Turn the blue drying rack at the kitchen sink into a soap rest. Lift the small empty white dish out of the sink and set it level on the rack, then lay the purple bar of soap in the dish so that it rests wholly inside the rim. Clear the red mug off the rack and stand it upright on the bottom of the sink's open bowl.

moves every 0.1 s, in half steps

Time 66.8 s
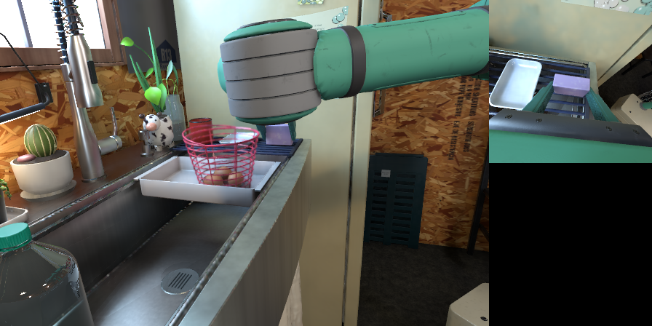C518 R525556480522576561594500466079e508503340

R491470500494508510500
R485470502491514517500
R482474501489518525500
R480480502488520527500
R480484505488522527500
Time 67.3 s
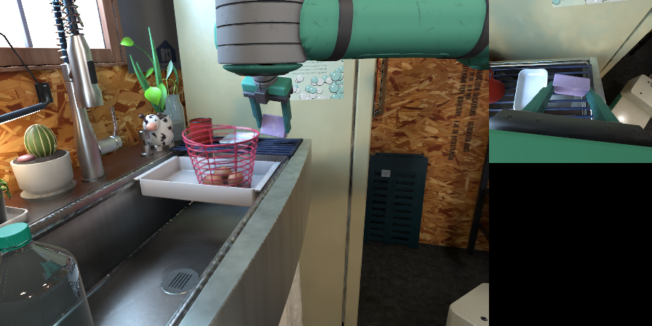C518 R520549481514585550586514451079e506490347

R480486505488522527500
R480486505486520528500
R480488505486520528500
R480488505488522527500
R478490505488522527500
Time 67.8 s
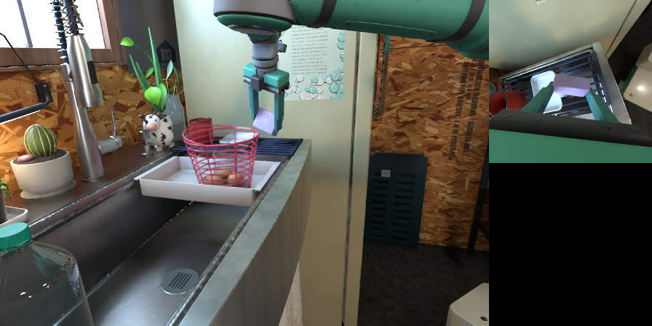C518 R515546482500593538568528432079e506477358

R479490507488522527500
R479492507486520528500
R479494507486520528500
R480492509488522527500
R479494507488522527500
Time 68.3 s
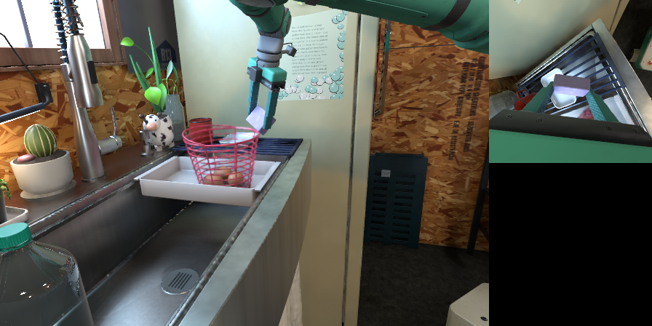C518 R509544484482594528545533417079e508467368

R480496509488522527500
R478496510488522527500
R480498509486520528500
R480498509486520528500e507486533
R480500509488522527500e499512526
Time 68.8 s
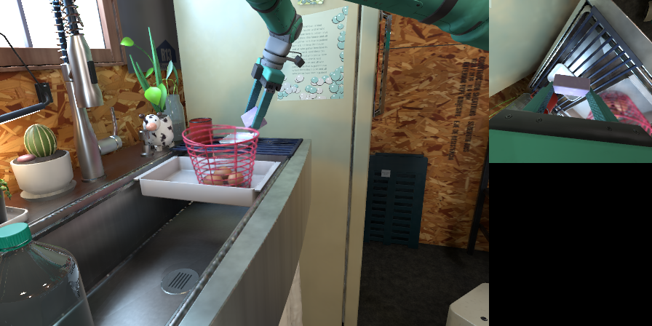C518 R503544487462590522518530406079e510460378

R480502509488522527500e499512523
R481502511489522529500e506496527
R481502511489522529500
R482504508488520527500
R482506508486520528500e498518522
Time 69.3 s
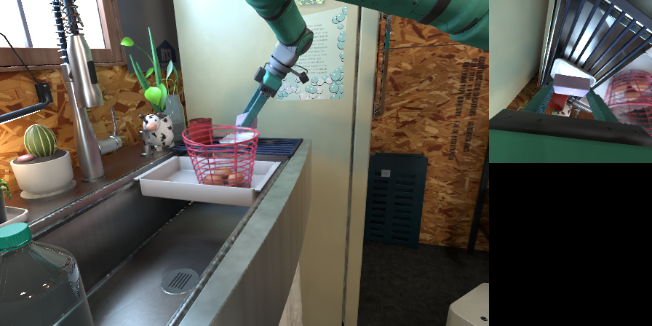C518 R498545490444580521491520402079e511460384

R483508507486522528500e494530517
R482508508488522527500
R483508510488520527500
R483514510489520525500
R482520508489518522500
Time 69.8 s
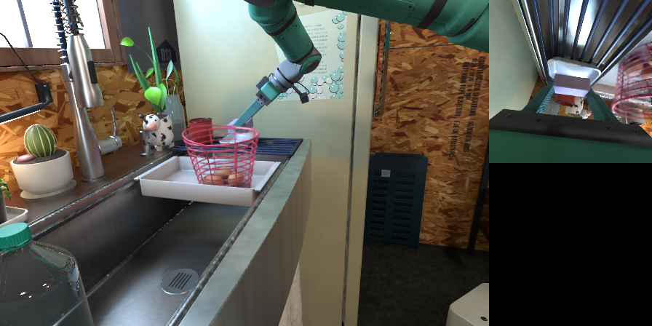C518 R493548492430567525469503405079e511463390

R487520505493510513500
R493518504498504505500
R497510499
hold
hold
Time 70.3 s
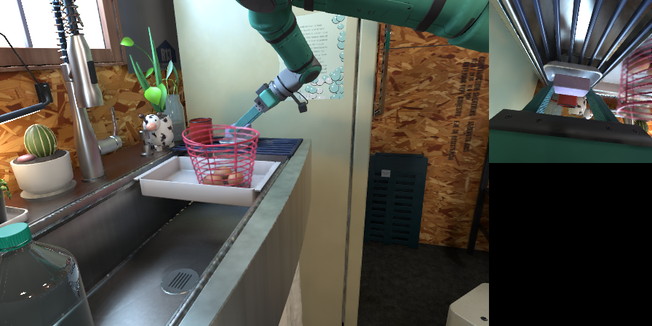C518 R491552493428564527465500406079e511465391

hold
hold
R500508500
R498516501
R498522501
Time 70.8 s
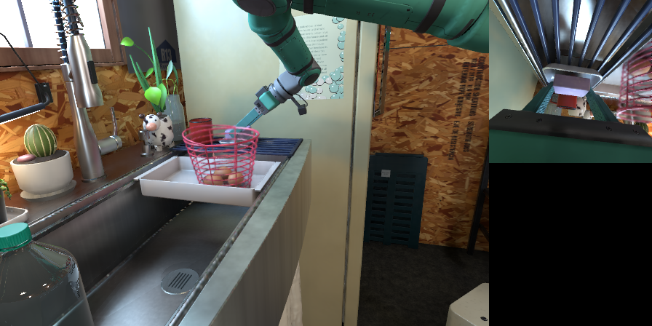C518 R491554493428564527466500406079e511466392

R500522500
R502520499
R502514499
R500508500
R500502500
